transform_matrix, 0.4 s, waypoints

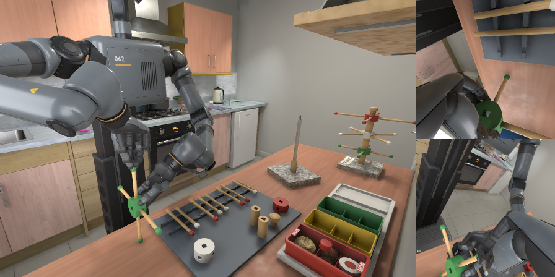R 401 -208 256, 1 1 -100, -46 89 1, 0, tips 16 39 123, 24 49 124, 6 47 122, -13 41 63. L 398 -197 121, 16 -95 -28, 70 -9 70, 46, tips 16 -13 123, 26 -76 125, 6 -76 124, -14 -43 56. Base. Camera 873 -457 474, -62 72 -30, 76 65 0
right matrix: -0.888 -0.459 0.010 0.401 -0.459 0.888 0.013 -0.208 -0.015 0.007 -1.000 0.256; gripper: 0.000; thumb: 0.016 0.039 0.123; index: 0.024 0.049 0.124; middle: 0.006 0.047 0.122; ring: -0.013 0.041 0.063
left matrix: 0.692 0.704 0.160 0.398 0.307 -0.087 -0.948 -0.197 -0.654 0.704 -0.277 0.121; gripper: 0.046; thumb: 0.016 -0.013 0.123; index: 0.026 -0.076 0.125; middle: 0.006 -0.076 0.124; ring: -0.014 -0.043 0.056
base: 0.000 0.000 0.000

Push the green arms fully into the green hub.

right matrix: -0.889 -0.458 0.000 0.401 -0.458 0.889 0.007 -0.211 -0.004 0.006 -1.000 0.238; thumb: 0.017 0.046 0.122; index: 0.024 0.047 0.124; middle: 0.006 0.050 0.123; ring: -0.013 0.041 0.062
left matrix: 0.694 0.702 0.161 0.399 0.307 -0.086 -0.948 -0.198 -0.651 0.707 -0.275 0.119; gripper: 0.031; thumb: 0.022 -0.056 0.111; index: 0.026 -0.056 0.120; middle: 0.005 -0.055 0.117; ring: -0.013 -0.043 0.056
